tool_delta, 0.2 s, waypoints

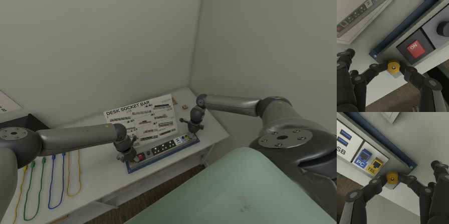R 159 777 454, 1 100 5, 36 -5 93, 18, tips 0 -19 144, 23 78 145, 0 16 146, -23 78 145. L -220 779 280, -4 100 1, 93 4 -36, 18, tips 0 20 144, 23 -77 145, 0 -15 145, -23 -77 145. Base. Head -30 50. Camera 839, 0 77 64, 100 0 0

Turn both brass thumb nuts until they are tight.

R500500500500500501485t500526487i500500500m500461476r500500500 L499498500500500501485t500473487i500499500m500538477r500499500 B500500500 E502500
